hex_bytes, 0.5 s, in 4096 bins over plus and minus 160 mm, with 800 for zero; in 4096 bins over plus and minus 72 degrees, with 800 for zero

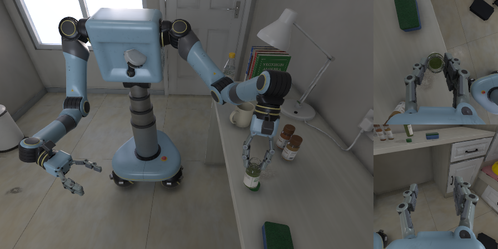R -296 546 376, 91 21 -34, -35 0 -94, 70. L 208 446 367, -10 90 -41, -93 6 36, 33. Camera 573, 2 64 77, 100 -2 0

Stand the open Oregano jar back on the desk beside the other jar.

8008008008008008005284533A367E87F7D36ADFF9
